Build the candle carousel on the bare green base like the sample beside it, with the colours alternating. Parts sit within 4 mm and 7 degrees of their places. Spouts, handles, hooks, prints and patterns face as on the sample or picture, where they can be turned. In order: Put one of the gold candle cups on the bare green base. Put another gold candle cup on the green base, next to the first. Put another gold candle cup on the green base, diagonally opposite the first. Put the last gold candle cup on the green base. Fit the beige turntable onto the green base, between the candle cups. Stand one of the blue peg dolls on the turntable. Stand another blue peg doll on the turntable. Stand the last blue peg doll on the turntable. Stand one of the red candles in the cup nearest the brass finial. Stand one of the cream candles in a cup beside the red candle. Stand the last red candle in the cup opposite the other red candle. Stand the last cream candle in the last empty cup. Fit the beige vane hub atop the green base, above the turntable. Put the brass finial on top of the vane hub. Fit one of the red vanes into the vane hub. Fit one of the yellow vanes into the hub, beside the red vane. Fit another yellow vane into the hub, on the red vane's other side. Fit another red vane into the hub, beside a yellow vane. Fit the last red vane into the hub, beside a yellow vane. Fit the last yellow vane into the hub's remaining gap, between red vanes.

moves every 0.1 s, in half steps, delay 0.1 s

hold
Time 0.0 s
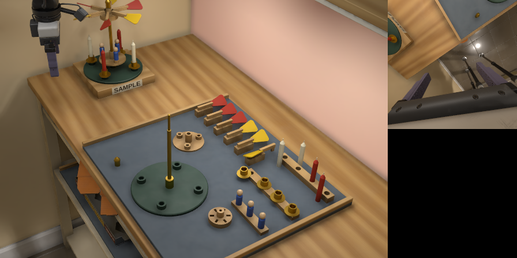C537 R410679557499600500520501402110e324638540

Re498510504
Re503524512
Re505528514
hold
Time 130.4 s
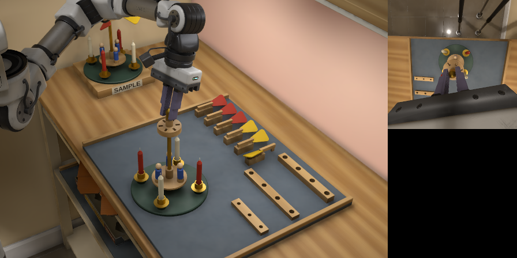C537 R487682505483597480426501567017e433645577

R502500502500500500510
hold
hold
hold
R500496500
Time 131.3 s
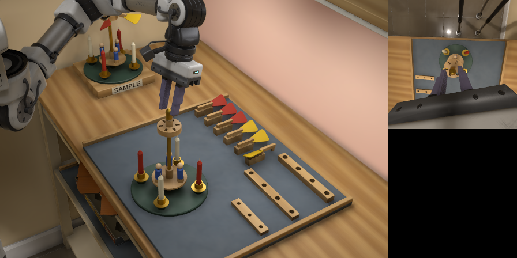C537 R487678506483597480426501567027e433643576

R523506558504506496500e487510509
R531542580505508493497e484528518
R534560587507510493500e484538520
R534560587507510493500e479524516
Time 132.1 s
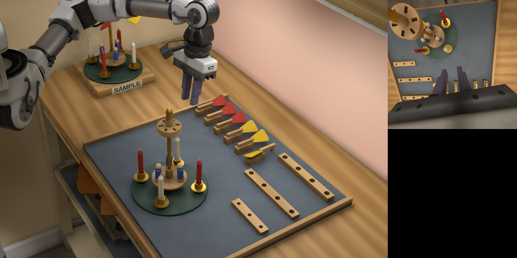C537 R500694539490599490435501576024e426651582

R534560585507508493500e493530509
R534558585507508491500e491532509
R536558587507508491500e495532507
R536558587507508491497e500530504
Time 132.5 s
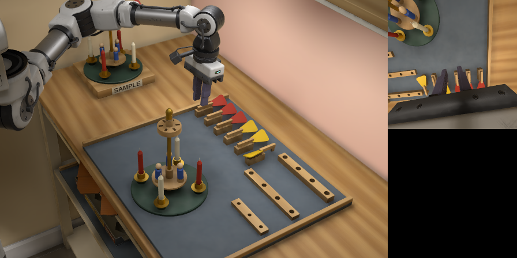C537 R507707558494600495440501580024e425658584

R536558583507510491500e504530502
R531556580505510491500e504526502
R523552556503506494500
R513544529
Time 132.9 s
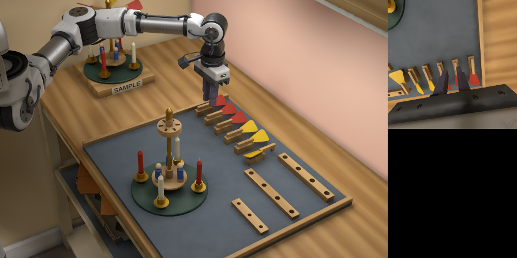C537 R514719575499600499446501584021e425665584

R505530508502500498500
R502514502
hold
hold
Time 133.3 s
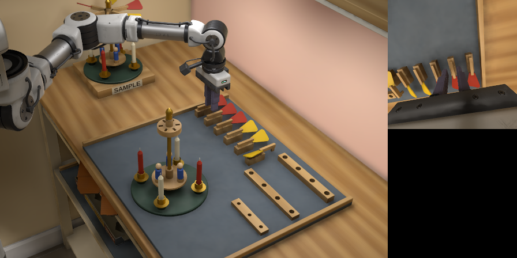C537 R515725578500600500446500584021e425668584

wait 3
R500512498
R500524496500502500500
R500532496
R500532498
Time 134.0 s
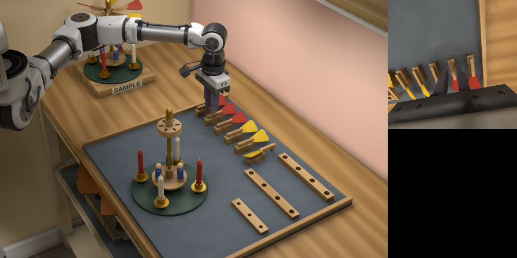C537 R515728577500600500447500585021e425670584

R500526500
R500518500
R500510500
hold
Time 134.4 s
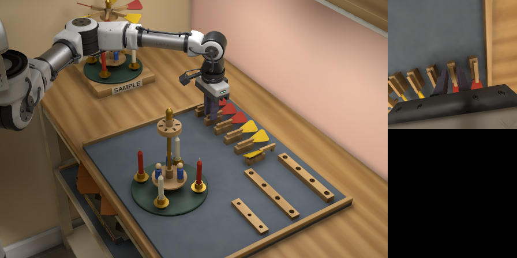C537 R515733577500600500447500585021e425673584

hold
R500500500500500500480
hold
hold
hold
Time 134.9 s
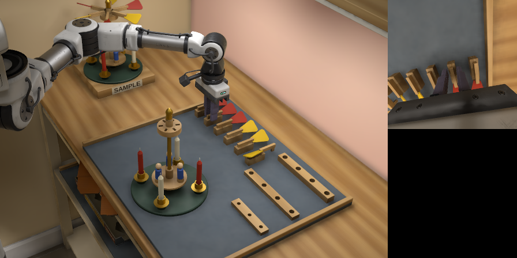C537 R515734577500600500447500585020e425673584

hold
hold
hold
hold
R500482500
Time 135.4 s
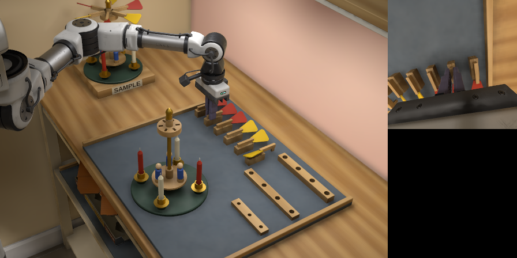C537 R515734577500600500447500585007e425673584

R498464498
R495448488500498502500e496466500
R490438475500492502500e494460501
R479436450500486500500e490460501
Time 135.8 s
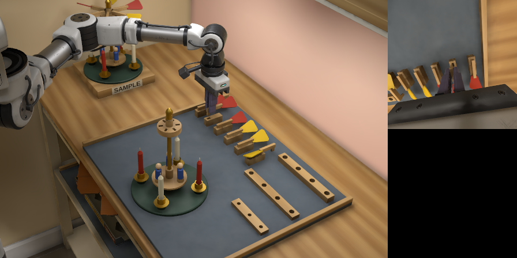C537 R514723574500600500445500583007e425667585

R472444430500480500500
R469442422500478500500
R467444423498478502500
R467446423498478502500e498464496
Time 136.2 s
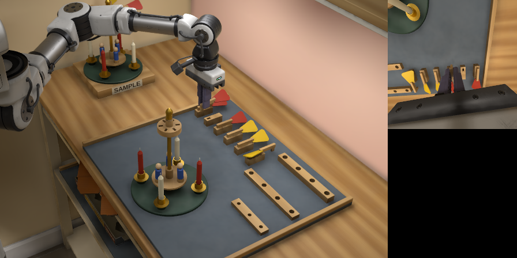C537 R507711558500600500432500574007e422661585

R469446422498478500500e499460494
R467446421498476500500
R467446421498476500500
R469444420500478500500
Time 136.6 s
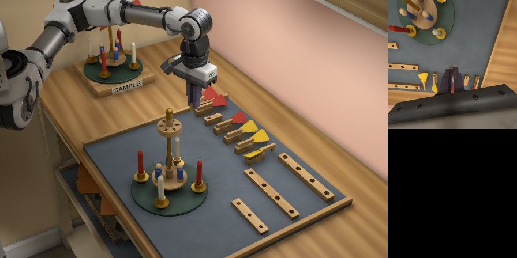C537 R501700543500600500422500562007e421654584

R469444420500478502500e511454485
R467446423498478502500e510450481
R467446423498478500500e510452481
R469446424498478500500e512454479
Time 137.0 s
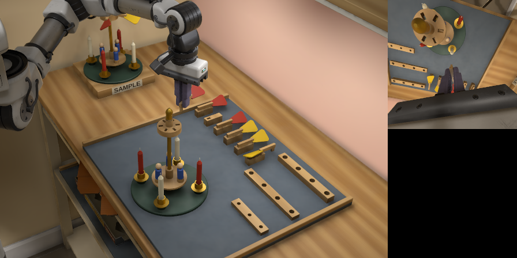C537 R494688526500600500412500548007e423645581

R472454430498480500500e514456477
R479482450500486502500
R490506473500492500500
R497514490498496500500
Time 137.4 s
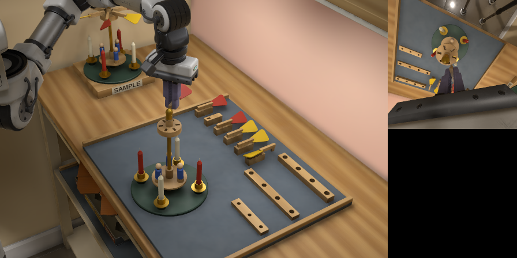C537 R488681513500600500407500536007e426636576

R500510498
hold
hold
R500500500
hold
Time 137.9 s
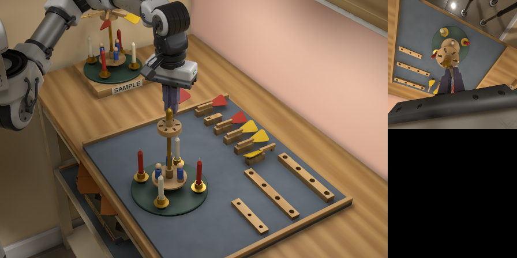C537 R488683512500600499406500535007e426637577

hold
R502502500
R504504500502500500500
R506506497
R508506497
R506506497
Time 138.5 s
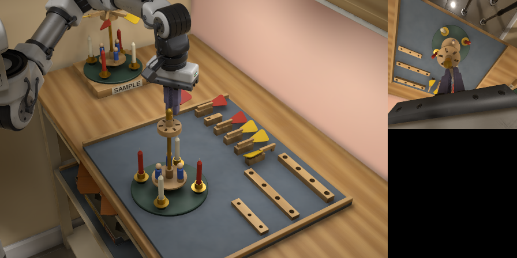C537 R489684512500600500406500535007e427637576

R502508500
R500510500
R500510500
R500508500
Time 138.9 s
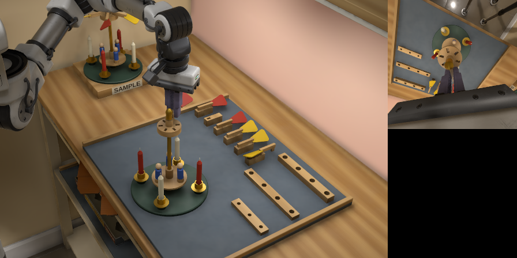C537 R490686512500600500406500535007e428638576

hold
hold
R500504500
R500508500
R500510500
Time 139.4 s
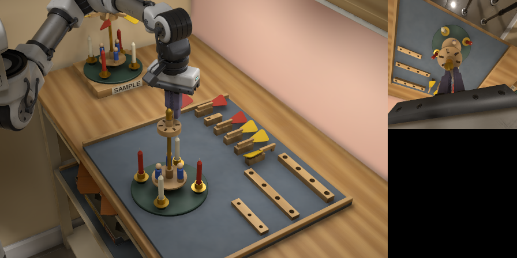C537 R490687512500600500406500535007e428638576

R500512500
R500514502
R500514502
R500514500502502500500
